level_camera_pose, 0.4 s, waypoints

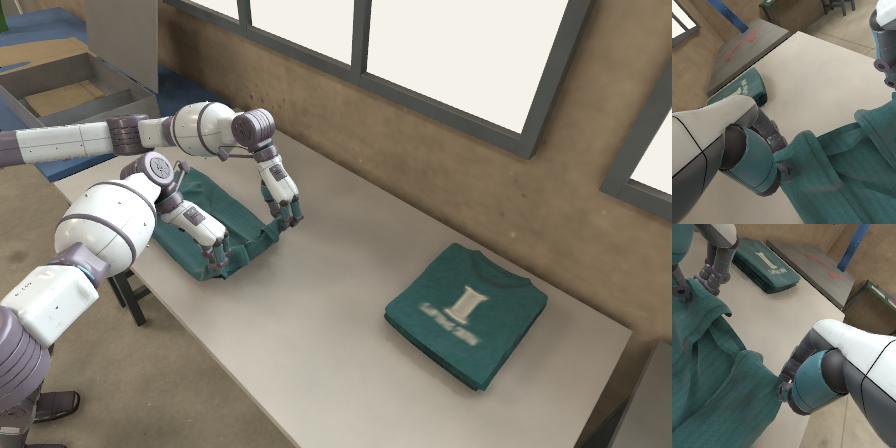R -275 786 716, 1 100 -1, 88 -1 -48, 0, tips 21 56 150, 26 74 155, 6 66 152. L -125 784 861, 0 100 0, -70 0 71, 4, tips 22 -49 151, 29 -75 155, 6 -71 153. Base. Camera 1709, 2 68 74, 100 -3 0
R431696429501600499588499452000t500500500i500500500m500500500 L469696465500600500430500571004t500500500i500500500m500500500 B500500500

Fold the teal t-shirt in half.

R424687436500600500589500454000t505528486i503471488m501493497 L462686473500600500430500572000t504468485i500524490m501510495
